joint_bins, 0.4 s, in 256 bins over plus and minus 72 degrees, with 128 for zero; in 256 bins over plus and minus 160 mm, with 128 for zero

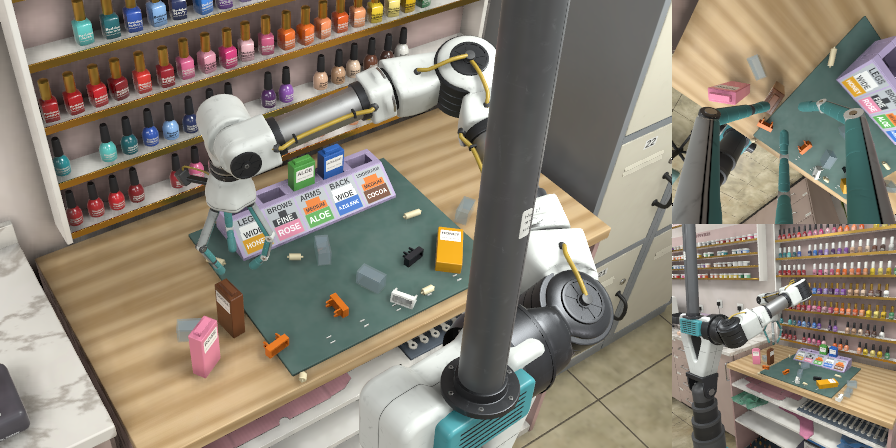R joints 120 22 -109 104 110 -77 157, 566 -5 160, 0 0 -100, 16 -99 0, 50, tips 0 -31 199, 27 16 199, -27 16 199. Torso joints 289. Base. Camera -329 477 1192, 58 -45 -68, -59 -81 4

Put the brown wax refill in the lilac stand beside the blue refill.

128 127 126 130 126 131 134 72 128 128 128 128 128 128 128 128 128 128 128 128 128
